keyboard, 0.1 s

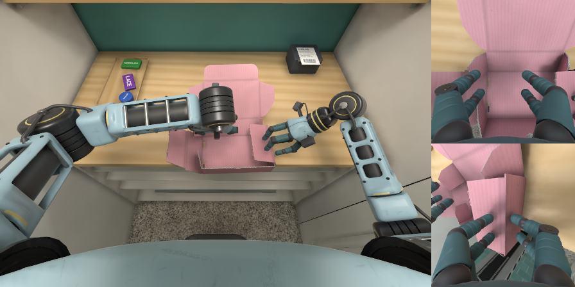R 177 516 297, -62 78 -2, 78 62 3, 27, tips 19 -23 130, 19 20 130, -19 31 131, -19 -23 130. L 1 476 339, -1 90 45, 100 0 2, 67, tips 19 38 131, 19 -45 131, -19 -41 131, -19 41 131. Base. Head 0 60. Camera 585, 0 86 50, 100 0 0

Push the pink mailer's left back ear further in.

R> z5 index 0 1 0 middle 0 1 0 ring 0 -1 -1 L> a8 r2 w2 x8 thumb 0 -2 0 index 0 1 0 middle 0 1 0 ring 0 -1 0
